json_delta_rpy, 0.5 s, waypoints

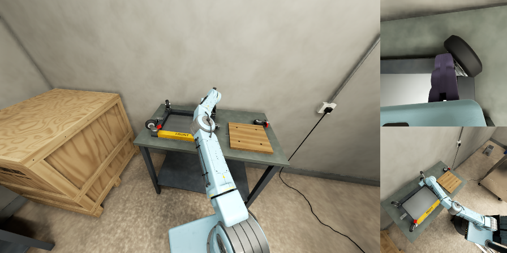R 865 -235 116, 72 -23 -66, -32 -95 -1, 0. Camera 23 162 617, 75 -20 -63, -26 -96 0

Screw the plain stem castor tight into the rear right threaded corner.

{"arm": {"position": {"x": 11.5, "y": -40.8, "z": 0.7}, "rotation": {"roll": 0.0, "pitch": -0.2, "yaw": 0.1}, "grip": 0.01}}
